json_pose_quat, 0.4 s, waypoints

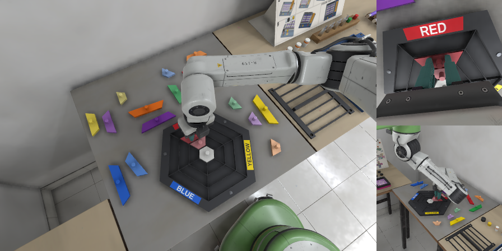R 628 -23 32, 0 0 -100, -26 -97 0, 25. Base. Head -45 66. Camera 484 153 607, 29 -29 -91, -71 -71 0
{"arm": {"position": [0.628, -0.023, 0.032], "rotation": [0.002, 0.991, -0.131, -0.001], "gripper": 0.025}, "base": [0.000, 0.000, 0.000], "head": [-0.785, 1.151]}

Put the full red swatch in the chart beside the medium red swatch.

{"arm": {"position": [0.635, -0.031, 0.057], "rotation": [0.002, 0.990, -0.140, -0.001]}}
